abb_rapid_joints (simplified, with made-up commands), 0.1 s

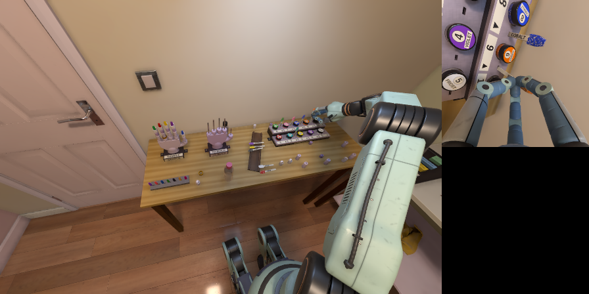R joints 54 49 58 63 58 -75, 553 -496 779, 70 13 -71, 71 -22 66, 0, tips 0 -7 147, 6 4 148, -7 4 147. Torso joints 63. Base. Camera 83 187 1301, 61 -19 -77, -30 -95 0
MoveAbsJ [54.5,49.4,58.4,63.3,58.4,-75.0], v10, fine, tool0;
g_MoveTo 0.0;
Set_thumb [0.0,-7.4,146.8];
Set_index [6.4,3.9,147.7];
Set_middle [-6.9,3.6,147.4];
Set_torso [62.7];
Set_base [0.0,0.0,0.0];

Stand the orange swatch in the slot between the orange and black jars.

MoveAbsJ [54.7,48.1,63.1,69.0,55.9,-81.9], v300, fine, tool0;
Set_thumb [0.0,-3.0,144.5];
Set_index [0.2,0.9,144.5];
Set_middle [-0.5,0.1,143.8];
Set_base [-0.1,-0.2,0.0];
